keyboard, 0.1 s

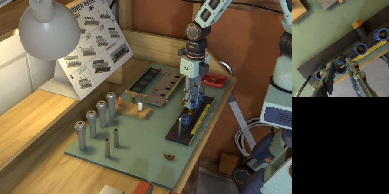R 182 722 1138, 0 100 0, 70 0 72, 27. Base. Camera 835, 1 53 85, 100 -2 0

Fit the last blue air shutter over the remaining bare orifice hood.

> f4 x26
